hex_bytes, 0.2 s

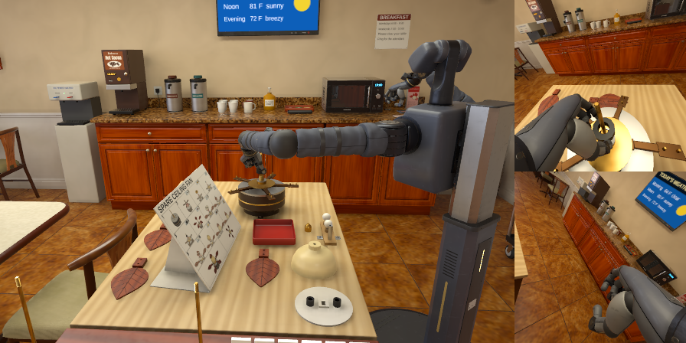R 674 263 1798, -9 98 15, -53 -17 83, 16, tips 18 25 107, 17 69 108, 7 44 74, -10 40 66, -22 39 60. L 9 488 1486, 41 89 19, 40 1 -92, 26, tips 14 -18 124, 14 -73 125, 7 -45 63, -10 -43 56, -22 -42 51. Base. Camera 1437, 0 32 95, 100 1 0

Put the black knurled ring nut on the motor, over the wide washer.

800800800800800800D418008008008008008008008008008008008008008008007D580E855800800800E4D800800800800800800800800800800800800800800800800800800
